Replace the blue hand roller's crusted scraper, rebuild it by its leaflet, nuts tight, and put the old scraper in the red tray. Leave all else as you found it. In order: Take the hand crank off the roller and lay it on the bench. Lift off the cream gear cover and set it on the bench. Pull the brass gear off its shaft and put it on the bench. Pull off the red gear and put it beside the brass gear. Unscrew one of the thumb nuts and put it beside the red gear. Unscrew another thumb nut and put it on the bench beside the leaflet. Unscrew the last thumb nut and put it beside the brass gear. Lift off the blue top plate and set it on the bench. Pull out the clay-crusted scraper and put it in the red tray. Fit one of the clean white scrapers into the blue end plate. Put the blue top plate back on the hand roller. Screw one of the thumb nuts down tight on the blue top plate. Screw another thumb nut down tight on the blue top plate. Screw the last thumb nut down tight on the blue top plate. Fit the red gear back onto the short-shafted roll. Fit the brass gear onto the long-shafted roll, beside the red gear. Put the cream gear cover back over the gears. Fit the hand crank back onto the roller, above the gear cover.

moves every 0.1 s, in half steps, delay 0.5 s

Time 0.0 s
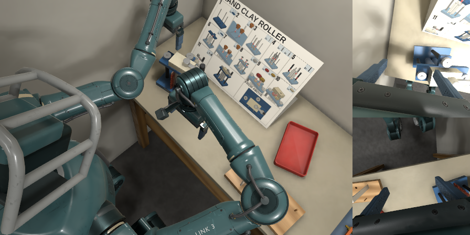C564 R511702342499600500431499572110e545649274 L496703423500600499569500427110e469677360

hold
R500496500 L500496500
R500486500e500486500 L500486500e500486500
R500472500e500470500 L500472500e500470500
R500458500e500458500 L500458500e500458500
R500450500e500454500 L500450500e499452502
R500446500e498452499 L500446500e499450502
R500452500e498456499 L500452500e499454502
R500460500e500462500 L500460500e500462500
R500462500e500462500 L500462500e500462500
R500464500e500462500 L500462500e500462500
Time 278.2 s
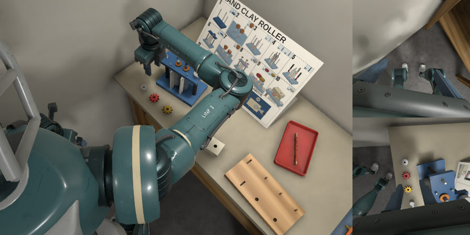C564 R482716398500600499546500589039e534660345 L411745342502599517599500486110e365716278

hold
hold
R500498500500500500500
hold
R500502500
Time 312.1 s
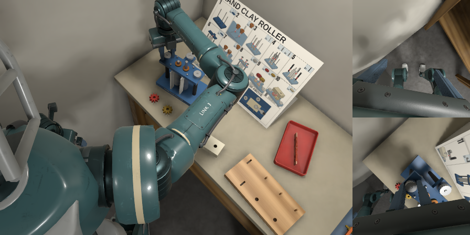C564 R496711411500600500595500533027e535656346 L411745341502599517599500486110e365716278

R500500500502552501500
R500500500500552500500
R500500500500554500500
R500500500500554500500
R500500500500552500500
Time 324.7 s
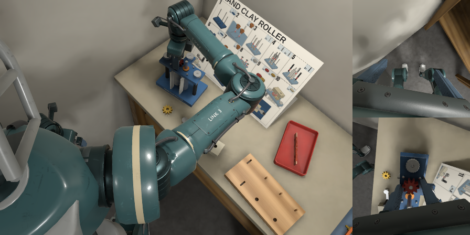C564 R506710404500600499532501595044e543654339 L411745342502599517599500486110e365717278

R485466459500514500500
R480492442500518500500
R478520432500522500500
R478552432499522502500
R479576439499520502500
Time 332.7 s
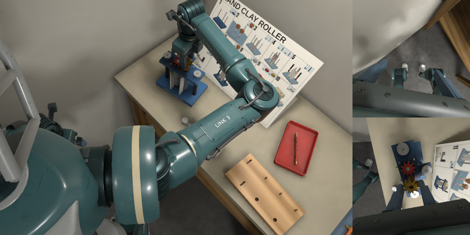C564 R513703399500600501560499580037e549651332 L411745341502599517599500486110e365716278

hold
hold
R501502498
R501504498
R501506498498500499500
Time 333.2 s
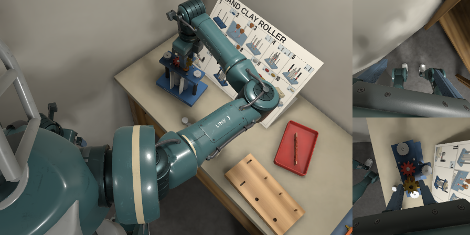C564 R513702399500600501560499580037e549651332 L411745342502599517599500486110e365717278

R501506498
R501506498
hold
R501504498
R501506498
hold
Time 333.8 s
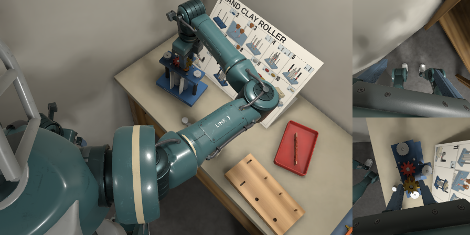C564 R513703399500600501560499580037e549651332 L411745342502599517599500486110e365716278

hold
R503504499
R503506499
hold
R501506498
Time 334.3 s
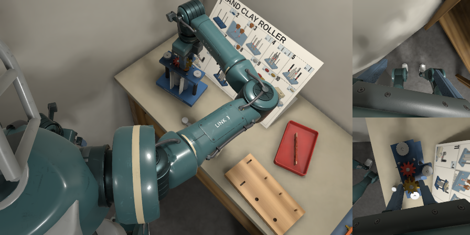C564 R513704399500600501560499580037e549652332 L411745342502599517599500486110e365716278

R501506498
hold
R503506499
hold
R503506499
hold
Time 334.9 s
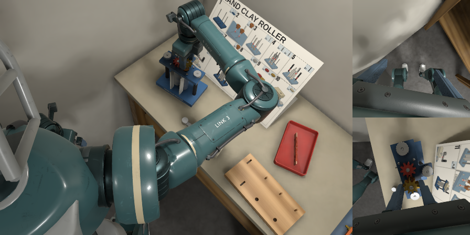C564 R513704399500600501560500580037e549652332 L411745342502599517599500486110e365716278

R501506498
R501506498
R501506498
R503506499
R503506499
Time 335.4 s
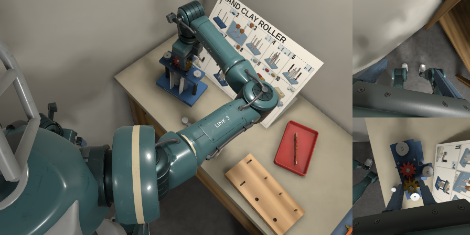C564 R513705399500600501560500580037e549652332 L411745342502599517599500486110e365716278

hold
R501506498
R501506498
R501506498
R503506499
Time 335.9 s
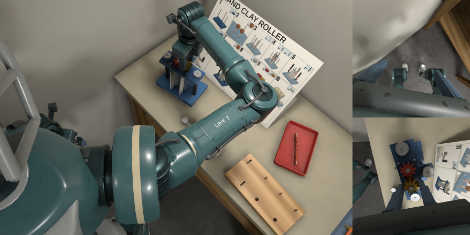C564 R513706399500600501560500580037e549652332 L411745342502599517599500486110e365716278

R503506499
R503506499
R501506498
R501506498
R501506498
R503506499
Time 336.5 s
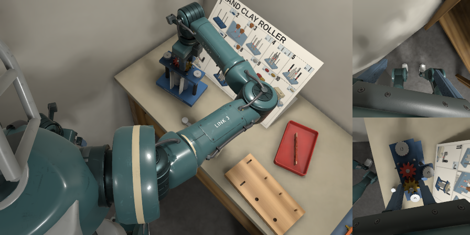C564 R513706399500600501560500580037e549653332 L411745342502599517599500486110e365716278

hold
R503506499
hold
R501506498
hold
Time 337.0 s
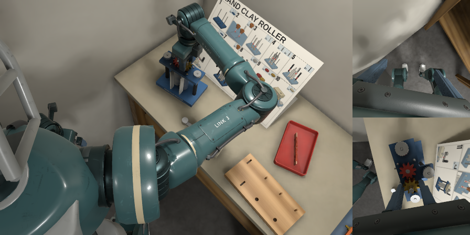C564 R513707399500600501560499580037e549653332 L411745342502599517599500486110e365716278

R503506499
hold
R503506499
hold
hold
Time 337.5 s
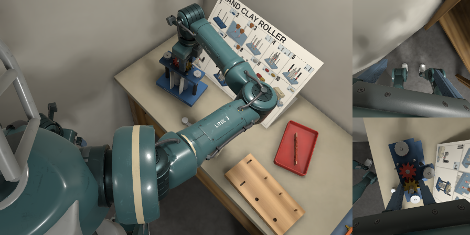C564 R513708399500600501560499580037e549653332 L411745342502599517599500486110e365716278

R503506499
hold
R503506499
hold
R501506498
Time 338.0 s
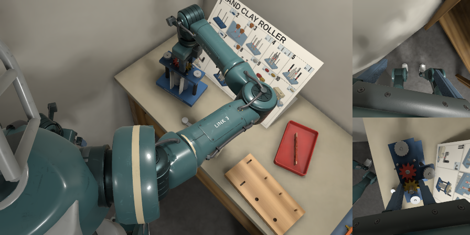C564 R513708399500600501560500580037e549653332 L411745342502599517599500486110e365716278

hold
R503506499
R503506499
hold
R503506499
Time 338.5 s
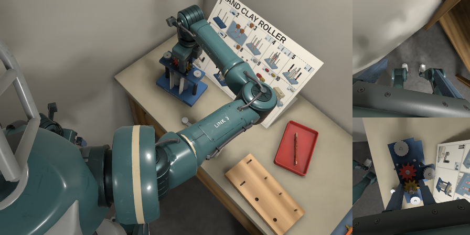C564 R513709399500600501560500580037e549653332 L411745342502599517599500486110e365716278

hold
R501508498
hold
R500508500
hold
R500500500
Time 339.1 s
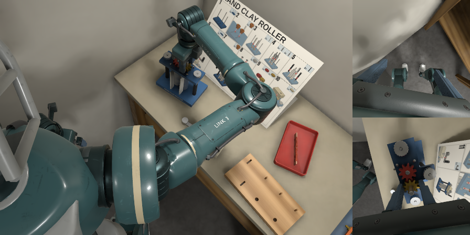C564 R513709399500600501560500580037e549654332 L411745341502599517599500486110e365716278

hold
hold
hold
hold
R500500500500500500514
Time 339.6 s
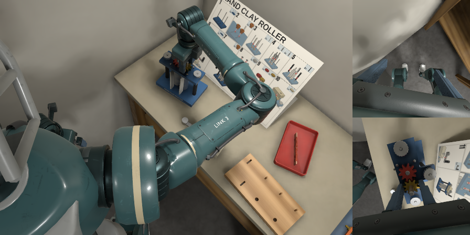C564 R513710399500600500560500580037e549654332 L411745341502599517599500486110e365716278

R500500500500500500508
hold
hold
R500498500
R500480500
R501458498
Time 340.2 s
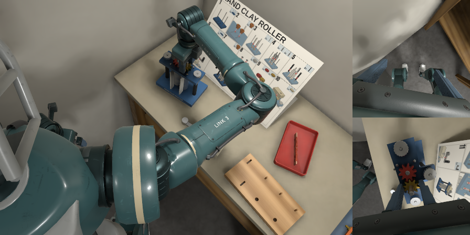C564 R513710399500600500560500580041e549654332 L411745342502599517599500486110e365717278

R504450489
R509456474500500500522
R520480450
R528506429
R533530414
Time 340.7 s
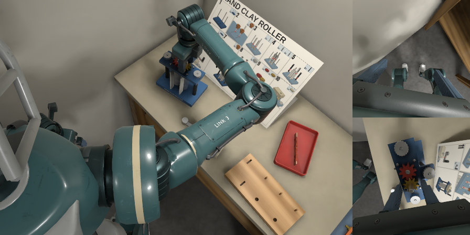C564 R513705399500600500560500580045e549652332 L411745342502599517599500486110e365716278

R532540412
R531548413497498501500
R530554415
R530556417
R529558419
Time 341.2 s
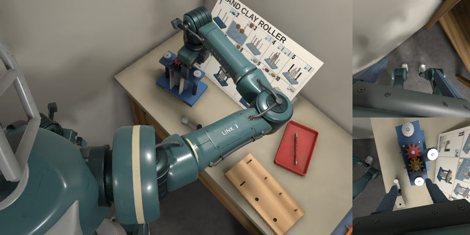C564 R518702387500600501560499580067e555650324 L411745342502599517599500486110e365716278

R529560419
R529560419
R530558424
R526554427
R522544440500498500500
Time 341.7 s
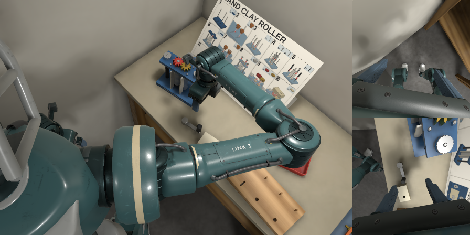C564 R527716363500600500560500580067e565643300 L411745342502599517599500486110e365716278

R516530457
R508516477
hold
hold
hold
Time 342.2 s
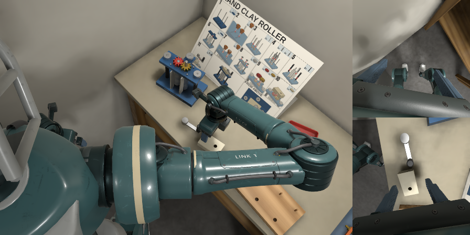C564 R534730345500600500560500580067e566636289 L411745342502599517599500486110e365716278

R499520502
R499542502
R500550500
R501542503
R500526500
hold
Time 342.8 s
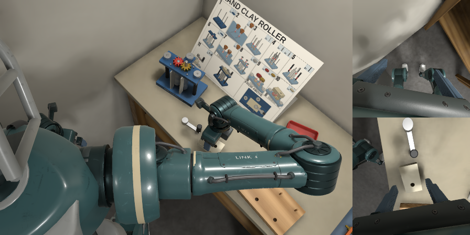C564 R536733341500600500559499581067e566635288 L411745342502599517599500486110e365716278

hold
hold
R499498502499500502496
hold
R502500501500500500496
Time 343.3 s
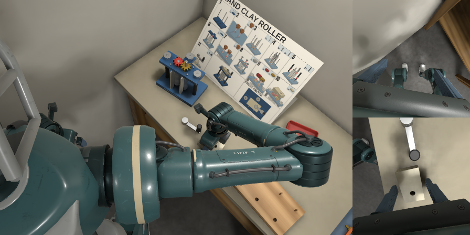C564 R536743341500600500559500581067e566639292 L411745342502599517599500486110e365716278

R502500501501500498496
R500500500
R498500499500500500496
hold
R500500500500500500496
hold
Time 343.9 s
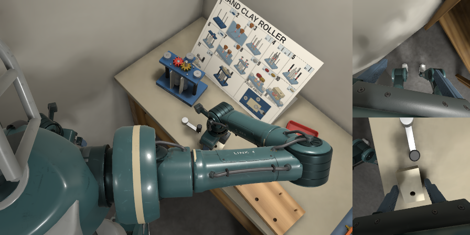C564 R536743341500600500559500581059e566639292 L411745342502599517599500486110e365716278

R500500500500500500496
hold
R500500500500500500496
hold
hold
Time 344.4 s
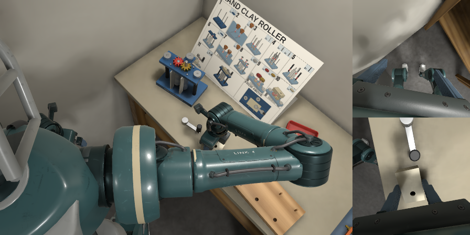C564 R536743341500600500559500581051e566639292 L411745342502599517599500486110e365716278

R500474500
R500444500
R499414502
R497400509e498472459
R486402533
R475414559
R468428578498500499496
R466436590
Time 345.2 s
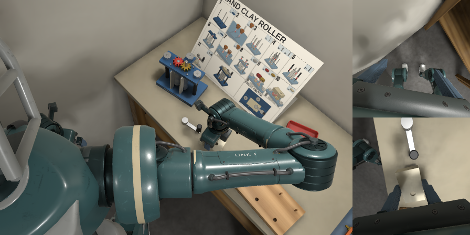C564 R536733342500600500559499581050e566634287 L411745342502599517599500486110e365716278

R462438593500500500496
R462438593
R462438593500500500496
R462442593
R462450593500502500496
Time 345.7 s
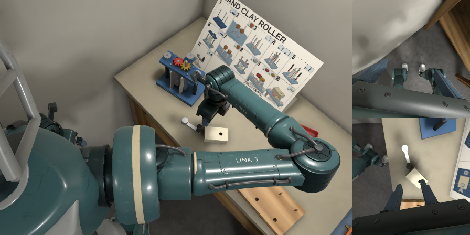C564 R529711357500600500559500581042e566638293 L411745342502599517599500486110e365717278

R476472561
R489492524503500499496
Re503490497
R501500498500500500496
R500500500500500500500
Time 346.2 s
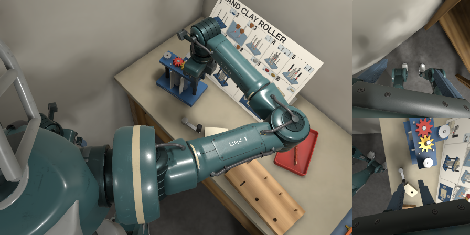C564 R520696378500600500559501581030e561647312 L411745342502599517599500486110e365717278

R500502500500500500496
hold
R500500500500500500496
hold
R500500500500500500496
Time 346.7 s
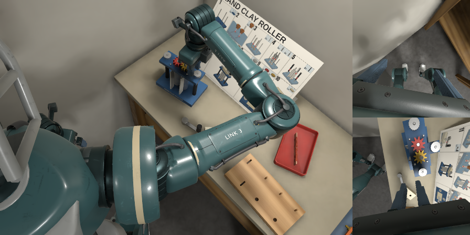C564 R517694384500600500559500580022e557648320 L411745342502599517599500486110e365717278

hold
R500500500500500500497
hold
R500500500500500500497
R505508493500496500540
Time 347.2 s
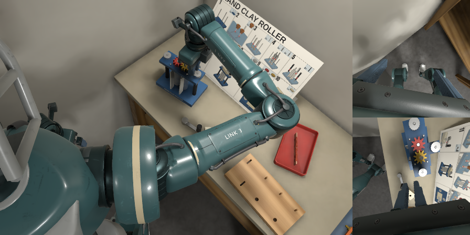C564 R517694384500600500559500580010e557648320 L411745342502599517599500486110e365717279

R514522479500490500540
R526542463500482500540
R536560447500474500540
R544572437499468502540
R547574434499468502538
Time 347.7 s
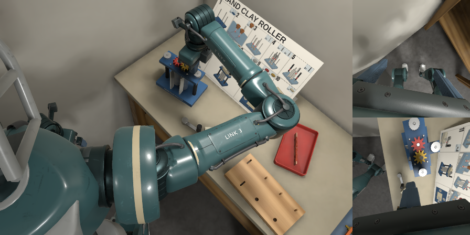C564 R517694384500600500559500580000e557648320 L411745342502599517599500486110e365717279

R547574434500468500500
R545576435500466500500
R545574435500466500500
R545572435500468500500
R539564444500474500500
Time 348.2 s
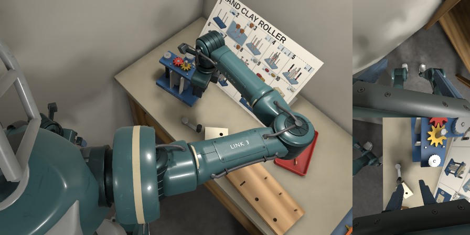C564 R527710370500600500539500592047e564645304 L411745342502599517599500486110e365717279

R530548458498480499500
R520530475498486499500
R509514488
hold
hold
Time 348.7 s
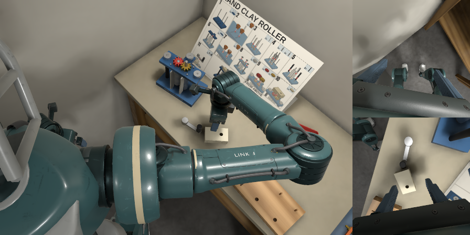C564 R539729354500600500511500599067e566639292 L411745341502599517599500486110e365717279

hold
R496518499502502501500
R492538499502504501500
R494548498500504500500
R498544499
R500526500
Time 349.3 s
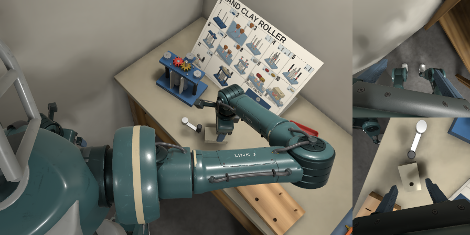C564 R542733350500600500505500600067e566638291 L411745342502599517599500486110e365717279

hold
hold
R500500500500500500496
hold
R500500500500500500496
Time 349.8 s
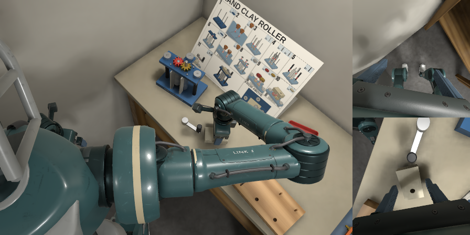C564 R541743350500600500507500600067e565642295 L411745342502599517599500486110e365717279

hold
R500500500500500500496
hold
R500500500500500500496
hold
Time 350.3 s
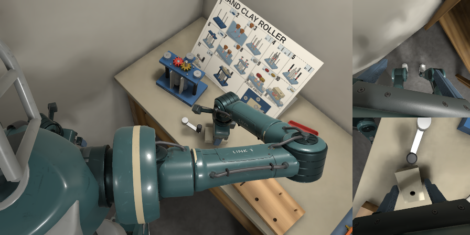C564 R541743350500600500507500600059e565642295 L411745342502599517599500486110e365717279

R500500500500500500496
hold
R500500500500500500496
hold
hold
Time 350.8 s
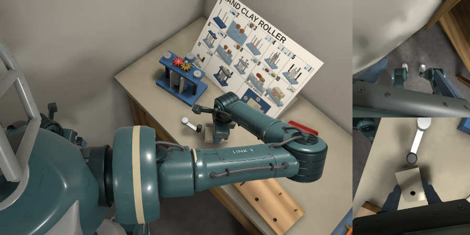C564 R541743350500600500507500600050e565642295 L411745342502599517599500486110e365717279

R500474500
R500446500
R500416500
R499402504
R488402521500506500500
R477412541500514500500
R463424561498520499500
R456436576497524501500
R453440583500526500500
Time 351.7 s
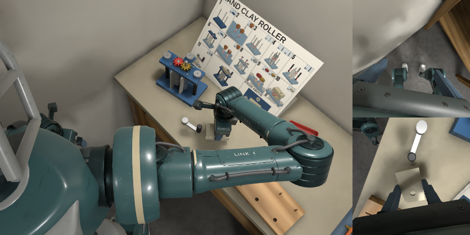C564 R541730350500600500507499600050e566636289 L411745342502599517599500486110e365717279

R453440583502526501500
R454436581502526501500e476532589
R454436581500526500500e472520590
R452446585501526498500
R449460588501526498500
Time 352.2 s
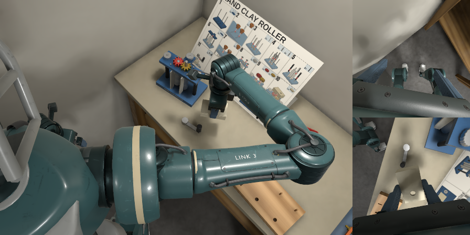C564 R532709364500600499522501597050e565642299 L411745342502599517599500486110e365717279

R449478588502526501500
R453496583502526501500
R465520562500520500500
R478538537501512498500
R491546518
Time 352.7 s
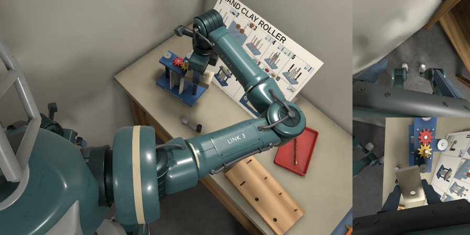C564 R521695383500600500543500591050e558648318 L411745341502599517599500486110e365717279

R498542506
R499526502
R500510500502500501500
hold
hold
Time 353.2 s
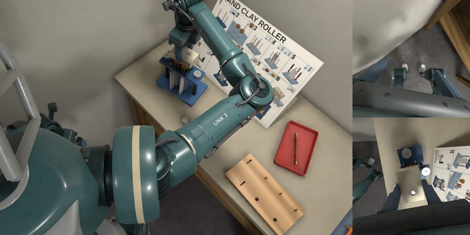C564 R510696401500600499559501581050e546652336 L411745342502599517599500486110e365717279

hold
R498504499
R499508497500502500500
R499510497
R500510500
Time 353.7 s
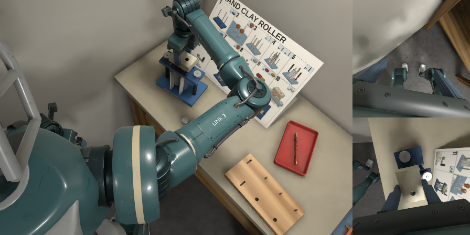C564 R510701402500600500560500580050e546654336 L411745342502599517599500486110e365717279

R500512500
R500512500
R500512500
R500512500
R500512500
